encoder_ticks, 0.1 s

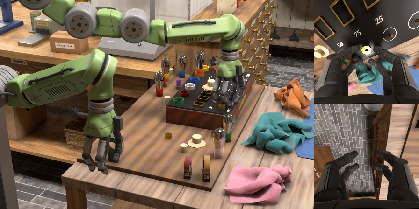R joints -2 -16 93 36 118 151 30, 503 -179 152, 0 0 -100, 0 100 0, 40, tips 18 -28 146, 18 28 146, -18 28 146, -18 -28 146. L joints 20 54 18 24 40 -113 -102, 675 406 103, 6 -3 -100, 49 87 1, 31, tips 18 23 146, 18 -24 146, -18 -16 147, -18 13 147. Torso joints 741. Base. Camera 1036 -1121 821, -34 84 -43, 93 38 0
2021,1869,3109,2461,3387,3761,2390,40,18,-28,146,18,28,146,-18,28,146,-18,-28,146,2281,2661,2256,2316,2503,759,882,31,18,23,146,18,-24,146,-18,-16,147,-18,13,147,741,0,0,2048

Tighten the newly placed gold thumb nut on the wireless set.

2021,1869,3109,2461,3387,3761,2391,40,18,-28,146,18,28,147,-18,28,147,-18,-28,147,2280,2662,2255,2316,2503,760,882,35,18,24,146,18,-26,146,-18,-23,147,-18,23,146,742,0,0,2048
